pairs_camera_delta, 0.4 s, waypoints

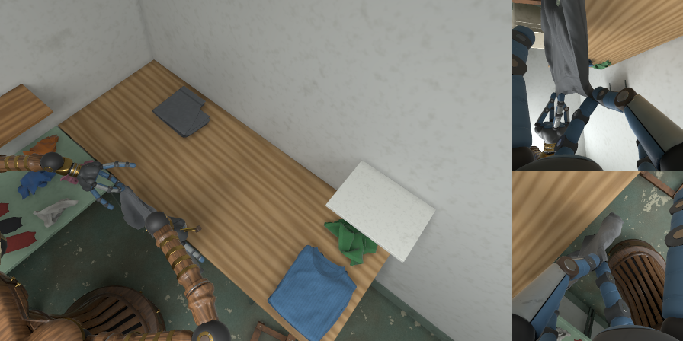R -317 283 1437, 5 37 93, -64 73 -25, 0, tips 0 -9 181, 129 0 171, 1 7 182, -115 0 177. L -592 71 1536, 81 37 46, -27 -47 84, 0, tips 0 3 178, 116 0 177, -2 -15 176, -116 0 177. Base. Camera 2520, 6 -49 -87

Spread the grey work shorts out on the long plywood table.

R: position x=-1 y=-1 z=+0 rotation rx=-0.1 ry=+0.1 rz=+0.0 grip=+1 thumb thumb_x=+0 thumb_y=+35 thumb_z=-27 index index_x=+0 index_y=+0 index_z=-1 middle middle_x=-1 middle_y=-53 middle_z=-43 ring ring_x=+0 ring_y=+0 ring_z=+0 | L: position x=-1 y=-1 z=+0 rotation rx=-0.1 ry=+0.0 rz=+0.0 thumb thumb_x=+0 thumb_y=-29 thumb_z=-23 index index_x=+0 index_y=+0 index_z=+0 middle middle_x=+2 middle_y=+39 middle_z=-30 ring ring_x=+0 ring_y=+0 ring_z=+0 | base forward=+0 left=+0 turn_left=+0.0
